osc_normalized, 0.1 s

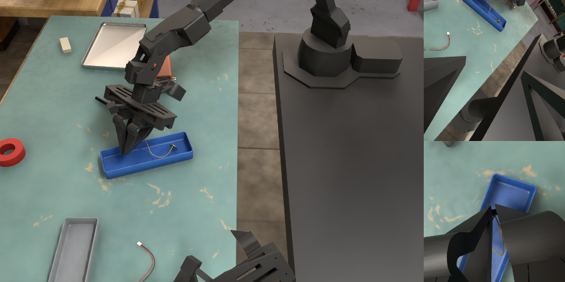R 497 -83 50, 28 42 -86, 82 -57 -1, 5. L 315 189 161, 19 -82 -54, -81 -44 38, 66. Camera 305 460 678, 3 -67 -74, -100 -5 0

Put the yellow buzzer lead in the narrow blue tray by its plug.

[0.025, 0.008, -0.056, 0.000, 0.000, 0.000, 1.00, 0.000, 0.000, 0.000, 0.000, 0.000, 0.000, -1.00]
